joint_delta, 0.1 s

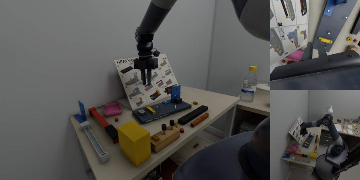R joints -1 47 72 0 61 53, 586 9 149, 0 -1 -100, -79 -61 0, 18. Torso joints 537. Camera 23 268 318, 90 -31 -31, -35 -93 -8

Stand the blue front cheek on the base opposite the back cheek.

R433525454500521427500
